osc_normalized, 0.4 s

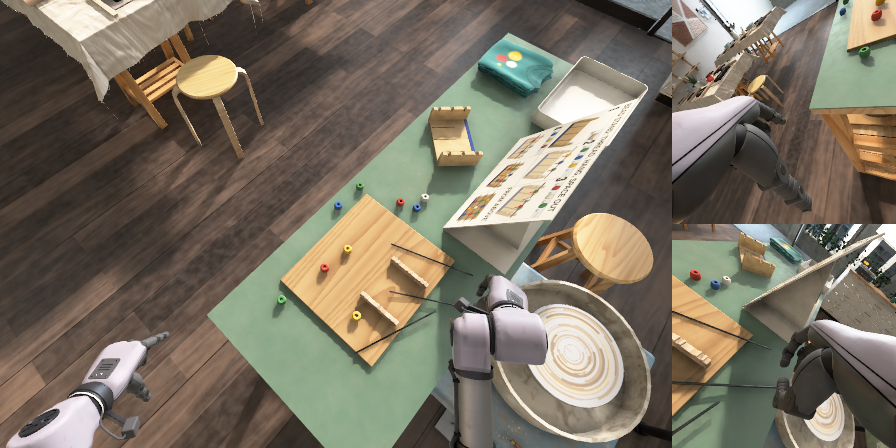R 372 -312 90, 2 8 -100, 80 -60 -3, 5, tips 15 32 108, 22 61 109, 5 44 74, -11 40 66, -27 38 60. L 245 377 80, 0 0 -100, -100 0 0, 72, tips 15 12 123, 26 -105 125, 5 -44 75, -11 -40 66, -27 -38 59. Base. Head 0 65. Camera 221 0 806, 43 0 -90, 0 -100 0

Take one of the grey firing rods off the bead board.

[0.033, 0.004, -0.327, 0.000, 0.000, 0.014, 0.89, 0.000, 0.000, 0.000, 0.000, 0.000, 0.000, 0.000, 0.000, 0.000, 0.000, 0.000, 0.000, 0.000, 0.000, 0.000, 0.000, 0.000, 0.000, 0.000, 0.000, 0.000, -0.49, 0.000, 0.000, 0.000, 0.000, 0.000, 0.000, 0.000, 0.000, 0.000, 0.000, 0.000, 0.000, 0.000, 0.000, 0.000, 0.000, 0.000, 0.000, 0.000, 0.000]
